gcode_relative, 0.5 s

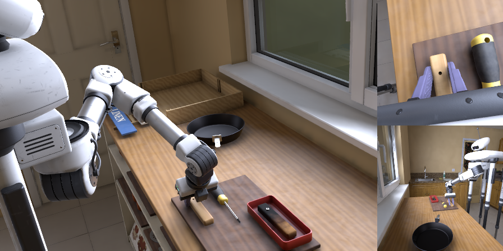R 588 98 29, 10 53 -84, 98 -18 0, 30. Base. Camera 74 -891 760, 43 81 -40, 85 -52 -12

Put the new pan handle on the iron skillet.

G91 G1 X1.0 Y-0.1 Z22.6 A0.0 B0.0 C0.0 S0.0
